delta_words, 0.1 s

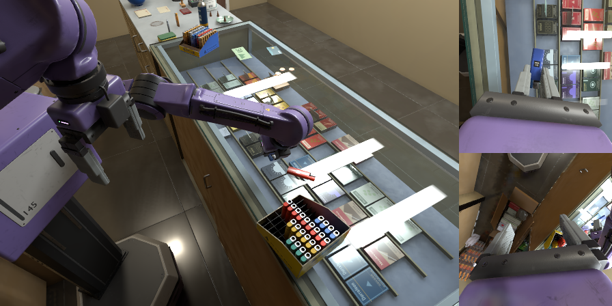R -202 310 294, 0 100 0, 33 0 94, 94. L 95 576 535, -12 88 47, 97 0 25, 23. Camera 610, -4 74 68, 100 5 0

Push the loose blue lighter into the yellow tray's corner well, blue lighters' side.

R left 1 L right 1 up 17 near 12 tipnear 9 ccw 2 tipright 4 close 23
